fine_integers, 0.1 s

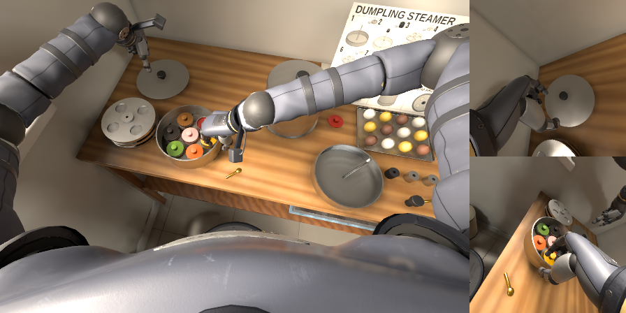R 393 39 969, 1 0 -100, 36 93 0, 16, tips 15 25 124, 15 69 126, 7 43 68, -10 41 60, -22 41 55. L 689 261 1013, 0 0 -100, -98 -18 0, 39, tips 15 -10 124, 15 -84 125, 6 -43 74, -10 -40 66, -21 -39 59. Base. Head -2 66. Camera 110 -2 1519, 41 -1 -91, -4 -100 0
39268,3931,96903,5751,30829,-28,1624,1537,2454,12441,1533,6883,12558,680,4274,6780,-997,4081,5959,-2195,4056,5457,68946,26126,101258,24140,-20037,1,3924,1525,-959,12431,1492,-8417,12510,597,-4349,7427,-982,-4019,6581,-2129,-3937,5930,0,0,0,-351,11521

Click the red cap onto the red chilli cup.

38478,-1677,97140,7791,30467,-179,1711,1552,2395,12437,1565,6901,12551,580,4281,7314,-996,4075,6448,-2089,3927,5790,68915,26097,101285,24148,-20042,1,3889,1529,-947,12430,1484,-8379,12509,595,-4355,7430,-986,-4012,6538,-2106,-3937,5931,1,0,0,-360,11519
